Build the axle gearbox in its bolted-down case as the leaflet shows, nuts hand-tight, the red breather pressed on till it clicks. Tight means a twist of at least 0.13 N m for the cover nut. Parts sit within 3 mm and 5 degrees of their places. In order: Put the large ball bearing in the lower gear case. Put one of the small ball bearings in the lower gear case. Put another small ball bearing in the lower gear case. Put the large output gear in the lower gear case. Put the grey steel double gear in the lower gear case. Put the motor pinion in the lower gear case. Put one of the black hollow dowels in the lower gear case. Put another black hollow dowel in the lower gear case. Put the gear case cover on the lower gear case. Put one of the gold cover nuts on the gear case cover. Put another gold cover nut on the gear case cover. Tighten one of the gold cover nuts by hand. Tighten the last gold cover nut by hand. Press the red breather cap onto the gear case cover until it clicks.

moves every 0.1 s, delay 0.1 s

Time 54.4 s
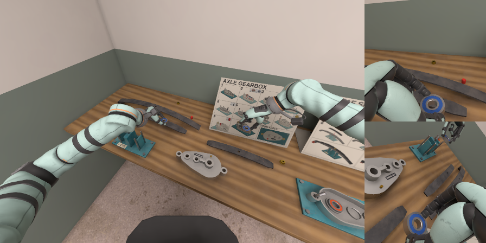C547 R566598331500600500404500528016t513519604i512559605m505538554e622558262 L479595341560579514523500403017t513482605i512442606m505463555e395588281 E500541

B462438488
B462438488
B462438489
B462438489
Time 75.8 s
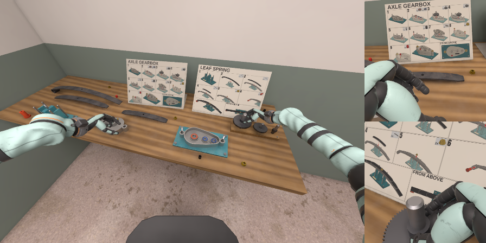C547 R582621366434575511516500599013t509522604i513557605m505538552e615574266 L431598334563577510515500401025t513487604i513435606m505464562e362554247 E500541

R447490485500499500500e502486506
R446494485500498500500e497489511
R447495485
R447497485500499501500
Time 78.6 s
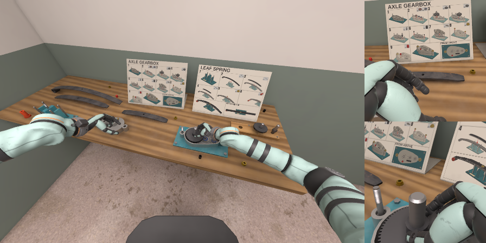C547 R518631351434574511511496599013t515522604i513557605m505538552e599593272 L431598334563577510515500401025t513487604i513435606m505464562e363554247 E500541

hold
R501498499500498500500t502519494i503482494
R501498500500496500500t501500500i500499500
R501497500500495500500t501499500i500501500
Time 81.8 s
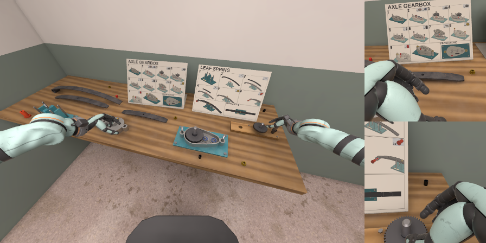C546 R616620354458579545573500569017t513519605i513560606m505537562e627563248 L431597335563577510515500401025t513487604i513435606m505464562e362554248 E500541

hold
R499498499500500500500
hold
hold
hold
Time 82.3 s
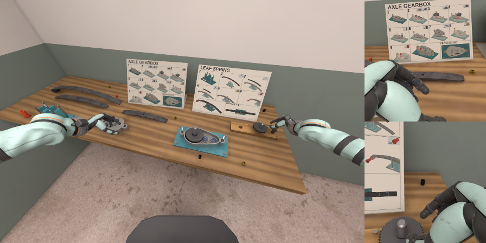C546 R616620354458579545573500568017t513519605i513560606m505537562e627563248 L431597335563577510515500401025t513487604i513435606m505464562e363554248 E500541

hold
hold
R499499499
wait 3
R499506506t500501500i500499500
R498514511
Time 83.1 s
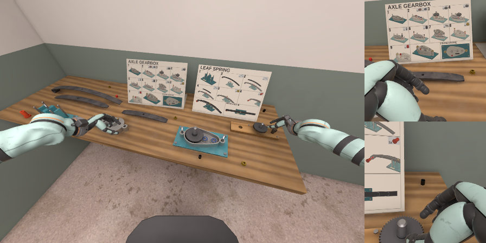C546 R615621355458579545573500568017t513519605i513560606m505537562e626565249 L431597335563577510515500401025t513487604i513435606m505464562e363554248 E500541

R495516512
R493515510500500500500t500501500i500499500
R494512507
R494508505
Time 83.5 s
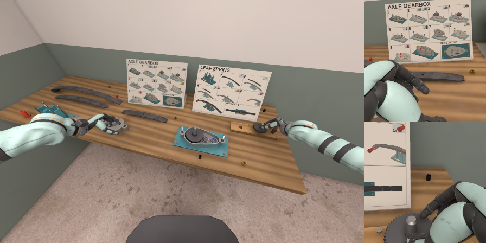C546 R613629359458579545573500569015t513520605i513559606m505537562e623571253 L431597334563577510515500401025t513487604i513435606m505464562e363554248 E500541

R496504502
hold
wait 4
R500498498
hold
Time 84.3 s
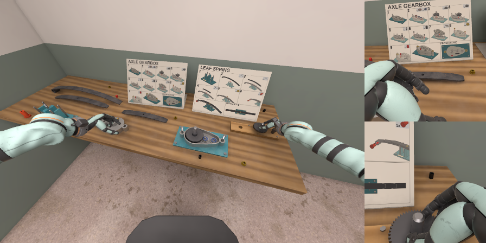C546 R612630360458579545573500569015t513520605i513559606m505537562e622573254 L431597334563577510515500401025t513487604i513435606m505464562e363554248 E500541

R500498499
hold
Rt500503500i500496500
Rt500505500i500494500
Rt499505500i500494500
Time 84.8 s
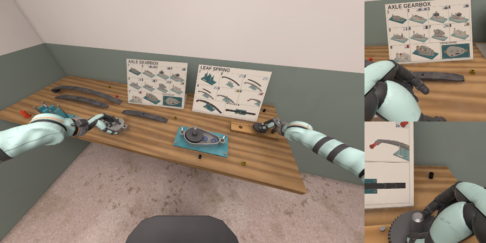C546 R612630360458579545573500569011t513522605i513556606m505537562e622573254 L431597334563577510515500401025t513487604i513435606m505464562e363554248 E500541

Rt500505500i501494500
Rt500505500i501494500
Rt500505500i501494500
Rt500506498i500494498
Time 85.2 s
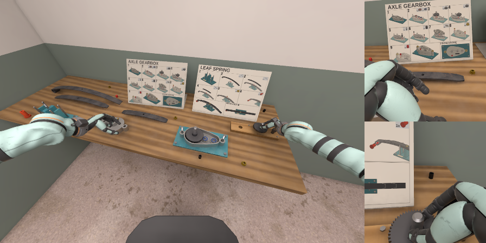C546 R613630360458579545573500569005t513526605i513551606m505537562e622573254 L431597335563577510515500401025t513487604i513435606m505464562e363554248 E500541

Rt502516494i503483493m500500498
Rt503526488i505474486m500500497
Rt503529486i505472484
Rm500500497
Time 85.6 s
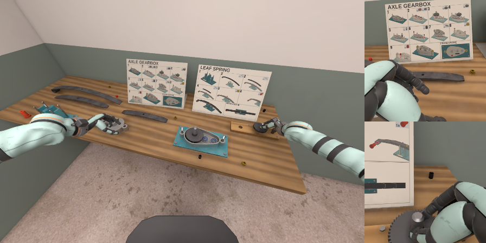C546 R612630360458579545573500569002t513528604i514549605m506537560e622573254 L431597334563577510515500401025t513487604i513435606m505464562e363554248 E500541

Ri505472485
Rt504528487m500500497
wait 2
R500497499m500500498
R500496499
R500495499
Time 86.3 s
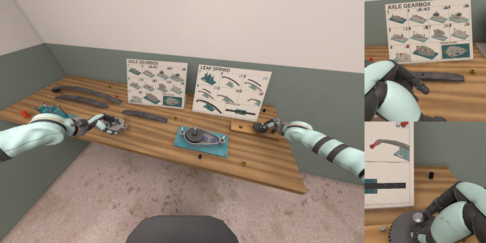C546 R612630360458579545573500569002t512528604i513549606m506537555e622573254 L431597334563577510515500401025t513487604i513435606m505464562e363554248 E500541

R500492499m500500498
R500487498
R500484498
R500481498
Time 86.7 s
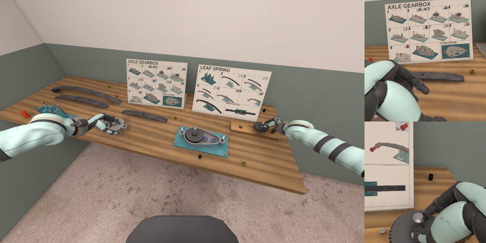C547 R612627360458579545573500568002t511528604i513549606m506537553e623570254 L431597334563577510515500401025t513487604i513435606m505464562e362554247 E500541

R498481498
R491479498500498500500
R481478498500495501500
R466482497500494500500
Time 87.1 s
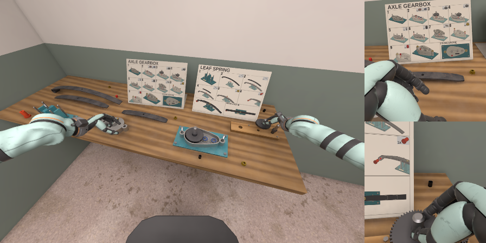C546 R610619360457579544571500570002t511528604i513549606m506537553e624566253 L431597334563577510515500401025t513487604i513435606m505464562e362554248 E500541

R453488496500494500500t507528487m500501499e497502506
R447493495500494500500e494507509
R447495495500494500500e492511511
R446495495501493501500e490513513
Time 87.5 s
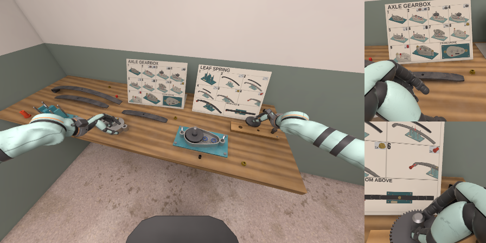C546 R589616359453579540565500576003t511528604i513549606m506538552e622569257 L431598334563577510515500401025t513487604i513435606m505464562e363554248 E500541

R447496494500493501500e488514514
R447496493500494500500e486514516
R447497492500494500500e485515516
R448499490500493501500e483516516
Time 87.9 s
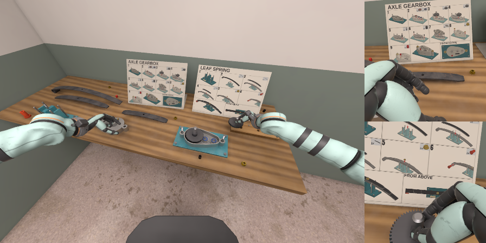C546 R566615358450579535558500582003t511528604i513549606m506538552e617576263 L431598334563577510515500401025t513487604i513435606m505464562e363554248 E500541

R449500487500493501500e482516514
R450503483500494500500e482518512
R453506480500494500500e482519510
R460508479500494501500e484517506
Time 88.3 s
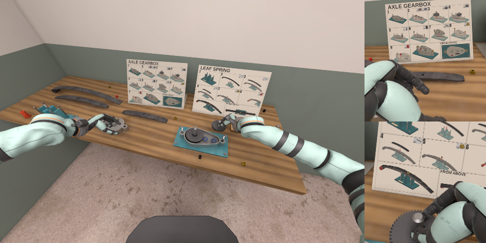C546 R543617352446579530549500587003t512528604i513549606m506538552e609584268 L431598334563577510515500401025t513487604i513435606m505464562e363554248 E500541

R471507481500495501500e488514502
R485504488e493508501
Re497502501
Rt508528487i506472485
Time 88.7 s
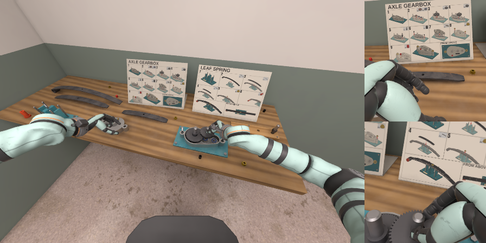C546 R532621346444579527545501590003t512528604i513549606m506538552e606588269 L431598334563577510515500401025t513487604i513435606m505464562e363554248 E500541

R501497499
hold
hold
hold
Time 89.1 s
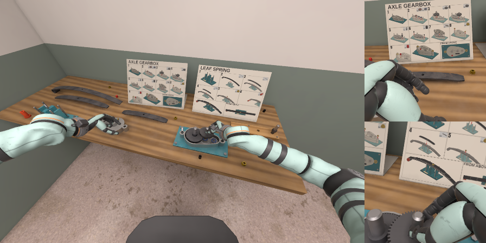C546 R532621347444578527544501590003t515528604i513549605m506538552e606588269 L431598334563577510515500401025t513487604i513435606m505464562e363554248 E500541

Rt502528487
hold
hold
R501498498503500498500
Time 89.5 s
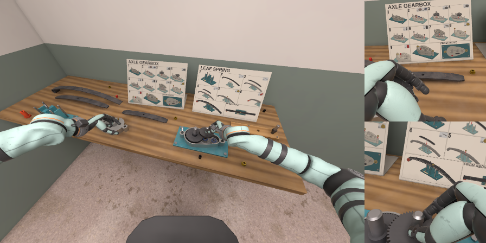C546 R532621347444578527544501590003t515528604i513549606m506538552e606588269 L431598334563577510515500401025t513487604i513435606m505464562e363554248 E500541

R501498498505500497500
R501498497505500497500
R501498497505500497500
R501499498505500497500
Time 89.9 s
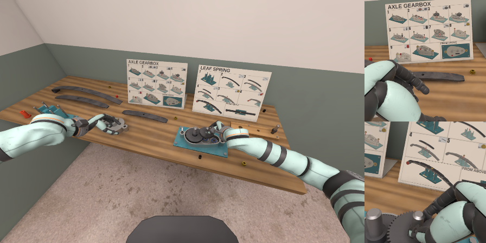C546 R532621346448579532544493589003t515528604i513549606m506538552e606590268 L431598334563577510515500401025t513487604i513435606m505464562e363554248 E500541

R501499498504500497500
hold
R500497499501501499500
R500497499t501528487
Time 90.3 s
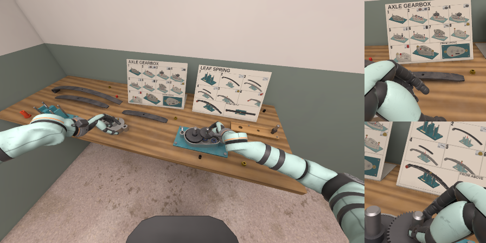C546 R532621346451579536544487589003t515528604i513549606m506538552e605591267 L431598335563577510515500401025t513487604i513435606m505464562e363554248 E500541

hold
R501498498
R500501498500499501500
R500503499499499502500
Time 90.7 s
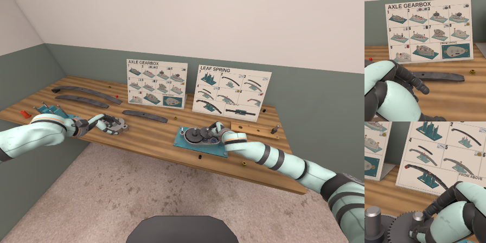C546 R532621346451579536544487589003t514528604i513549606m506538552e605591267 L431598335563577510515500401025t513487604i513435606m505464562e363554248 E500541

R500505499e499500502
R501506499e499501501
R501503499e499501501
hold
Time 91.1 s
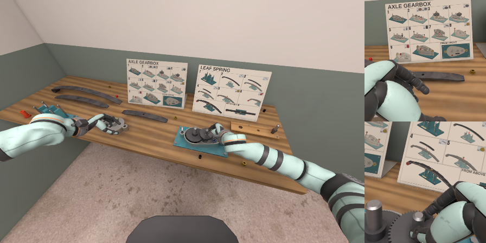C547 R532624346450579535544489589003t513528604i513549606m506538552e605591267 L431598334563577510515500401025t513487604i513435606m505464562e363554247 E500541

hold
hold
R501497499498500501500
R500497499497500503500
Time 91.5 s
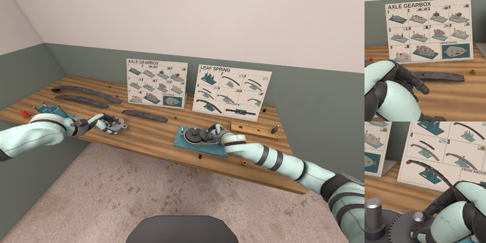C547 R532624346450579535544489589003t513528604i513549606m506538552e605591267 L431597334563577510515500401025t513487604i513435606m505464562e363554248 E500541

R500496500497500503500
R501496500497500503500
Ri506471484
hold
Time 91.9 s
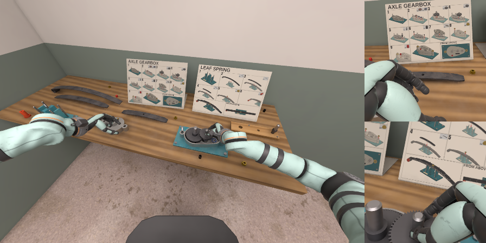C547 R532624346446578531544495590003t512528604i513549606m506538552e605590267 L431597334563577510515500401025t513487604i513435606m505464562e363554247 E500541

hold
R500498498
hold
R500498498
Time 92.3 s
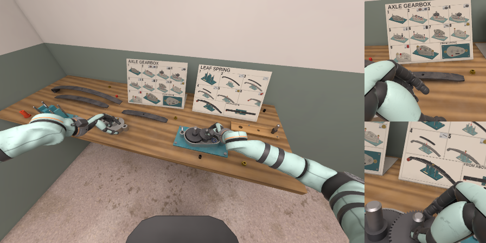C547 R532624346446578531544495590003t512528604i513549606m506538552e605590267 L431597334563577510515500401025t513487604i513435606m505464562e363554247 E500541

hold
R501501498
R501503499
R501504499
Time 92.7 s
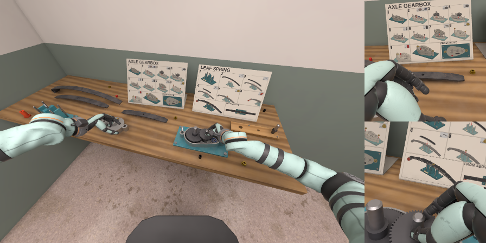C547 R532625346446578531544495590003t512529604i513549606m506538552e605591267 L431597334563577510515500401025t513487604i513435606m505464562e363554247 E500541

R501504498
hold
R500499499
hold
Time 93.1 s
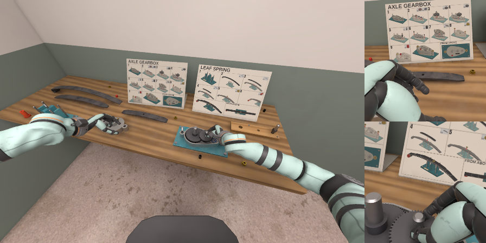C547 R532627346446578531544495590003t512529604i513549606m506538552e605592267 L431597334563577510515500401025t513487604i513435606m505464562e363554248 E500541

hold
R501498499499498500500t504521491i504477489
R501498500499496500500t501507498i501492497
R501498500500496500500t500499500i500501500
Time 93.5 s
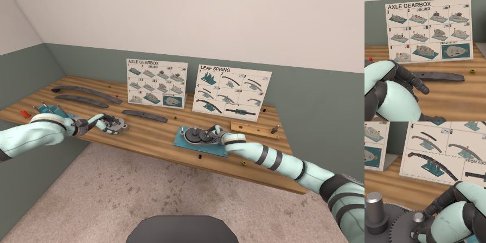C546 R532627346445579529542496590003t512528604i514549606m506538552e605591267 L431597334563577510515500401025t513487604i513435606m505464562e363554248 E500541

R501498499501496500500t500499500
R501498499500495500500t500498500i500501500
R501499499500495500500t500498500i500501500
Rt500495500i499505499m500500501
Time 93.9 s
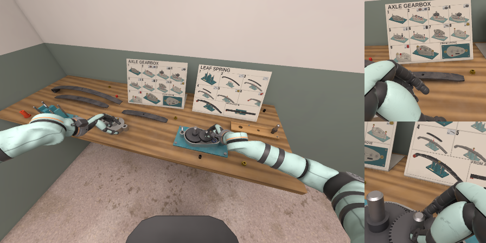C546 R532627346444579525536496593007t512526604i513552606m506538552e607588267 L431597334563577510515500401025t513487604i513435606m505464562e363554248 E500541

Ri500505499m500497503
Rt501497500m500498506
Ri500501500m500498507
R502497499t501497500i500503500
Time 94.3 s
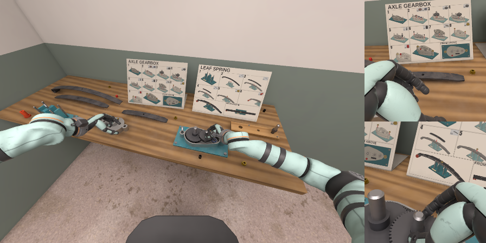C546 R532627346443579525535495594012t512522604i513557605m506536557e607588267 L431597334563577510515500401025t513487604i513435606m505464562e363554248 E500541

R507490497m499501504
R514481494500501500500t500497500m500500502e513484497
R527477494499505501500m500501501e519479491
R540476495499510501500m500501501e523478484
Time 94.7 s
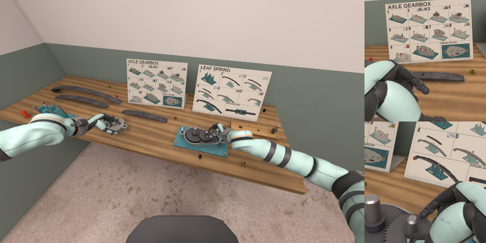C546 R536622345444578526537496593016t513519604i513560605m505536561e613583265 L431598334563577510515500401025t513487604i513435606m505464562e363554248 E500541

R550480497500512502500e524478480
R557486500500513502500e524477477
R560491502499513501500
R560494502500512501500
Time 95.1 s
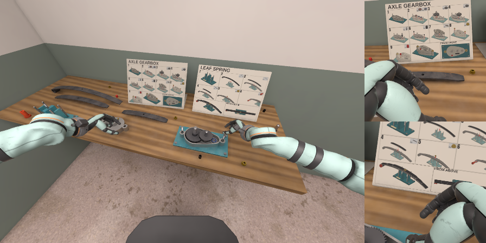C546 R559615344447577535553498585017t512519604i513560605m505537562e623572254 L431597334563577510515500401025t513487604i513435606m505464562e363554248 E500541

R560497502500512501500
R560498502500513501500
R560500502501513501500e509482483
R560501502501512500500
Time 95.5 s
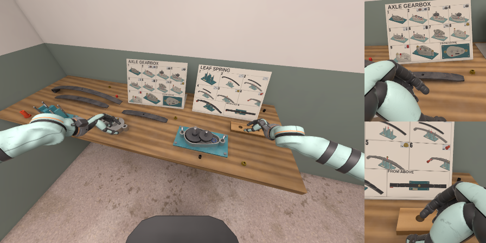C546 R586614345453576545568499573017t512519604i513560605m505537562e628563245 L431597335563577510515500401025t513487604i513435606m505464562e363554248 E500541

R560502502500512500500
R559503502500513501500
R558503503501513501500
R556504503501512500500
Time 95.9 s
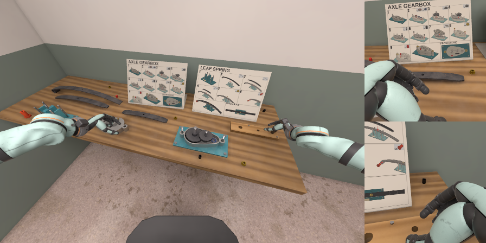C546 R613616346461575553580500559017t512519604i513560605m505537562e629560240 L431598335563577510515500401025t513487604i513435606m505464562e363554248 E500541

R547506503501510500500
R535506503501508500500e499502503
R519503502e499501505
R505499500500502500500e499503503
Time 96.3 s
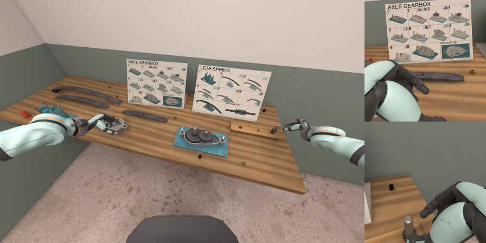C546 R632618347468574559588500548017t512519604i513560605m505537562e629560241 L431597335563577510515500401025t513487604i513435606m505464562e362554248 E500541

R499498499e499503502
hold
R499500500t500502500i499498500
R499506506t500506499i500495499
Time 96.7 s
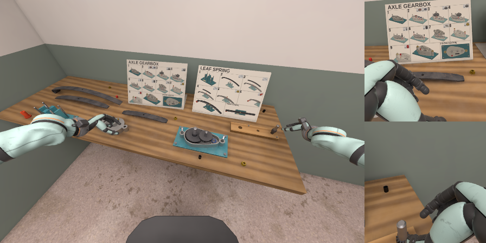C546 R632619348468574559588500547017t512519604i513560605m505537562e629561241 L431598335563577510515500401025t513487604i513435606m505464562e363554248 E500541

R498513511t500501500i500499500
R496515513t501507499i501493499
R495514512t500498501i500501501
R495511509500500499500
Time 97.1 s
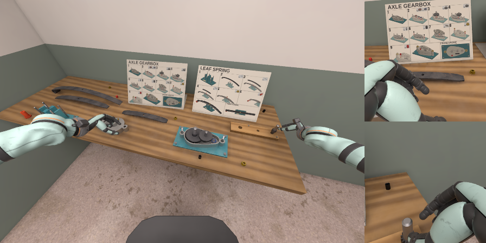C546 R631625353468574559588500548010t513523604i513555605m505537562e626568246 L431598335563577510515500401025t513487604i513435606m505464562e363554248 E500541

R495507506
R496504502
R499500500
hold
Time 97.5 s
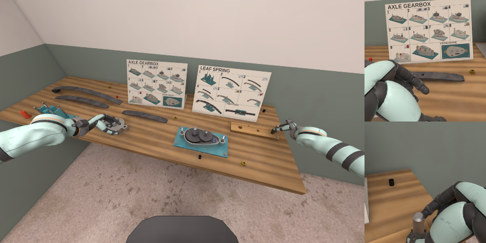C546 R630628355468575559588500548014t512520605i513558606m505537562e625571248 L431598335563577510515500401025t513487604i513435606m505464562e363554248 E500541

hold
Rt500505500i500496500
Rt500507500i500494500
Ri500494500
Rt500506500i500493500
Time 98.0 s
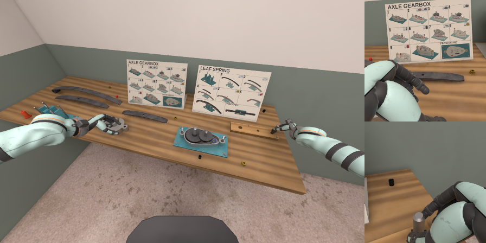C546 R630628355469575559588500548008t512525605i513554606m505537562e625571248 L431598335563577510515500401025t513487604i513435606m505464562e363554248 E500541

Rt500506500i500493500
Rt500504499i500496499
Rt501509496i502490496m500500499
Rt502515494i503485493m500500497
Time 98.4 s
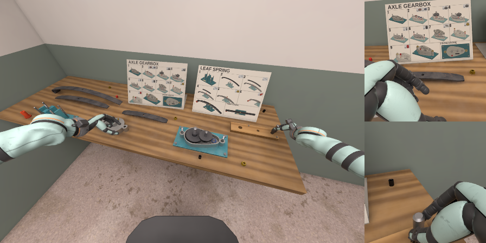C546 R630628355469575559588500548004t512527605i513551606m505537562e625571248 L431598335563577510515500401025t513487604i513435606m505464562e363554248 E500541

Rt502517493i503483493
Rt502517494m500500497
Rm500500497
hold
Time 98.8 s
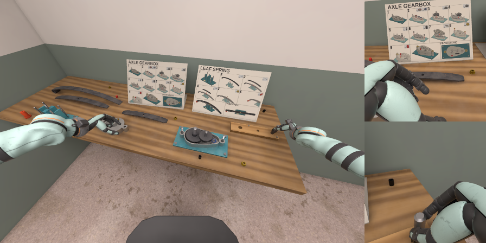C546 R630629355469575559588500548003t513528604i513550605m505537558e625571248 L431598335563577510515500401025t513487604i513435606m505464562e363554248 E500541

Rm500500497
Rt501513496i502488496
Rt501504499i501496499m500500501
Rt500499500i500501500
Rt500499500
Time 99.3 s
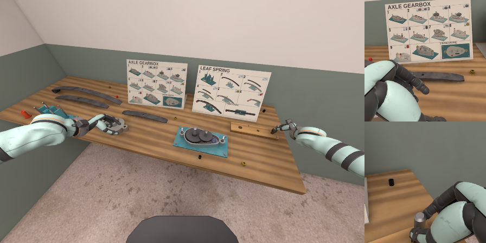C546 R630628355469575559588500548004t512528604i513550606m505537557e625571248 L431598335563577510515500401025t513487604i513435606m505464562e363554248 E500541

Rt500498500i500501500
Rt500498500i499502500
Rt500494500i499506500m500500501
Rm500500502
